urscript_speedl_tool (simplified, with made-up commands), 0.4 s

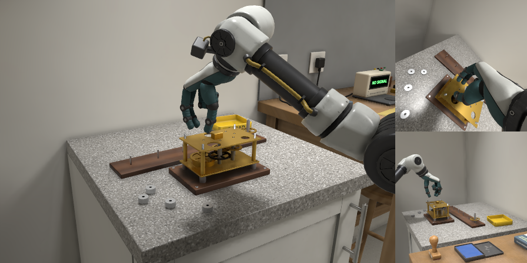R 7 225 702, 0 100 0, -68 0 73, 26, tips 15 26 124, 24 67 125, 6 68 125, -10 40 66, -22 39 60. Base. Camera 1227, 0 32 95, 100 0 0

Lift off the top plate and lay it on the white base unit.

speedl(in_tool([-0.099, 0.000, 0.000, 0.01, 0.01, 0.39]), a=5)
rq_move(186)
set_thumb([0.000, 0.000, 0.000])
set_index([0.000, 0.000, 0.000])
set_middle([0.000, 0.000, 0.000])
set_ring([0.000, 0.000, 0.000])
set_little([0.000, 0.000, 0.000])
set_base([0.000, 0.000, 0.000])
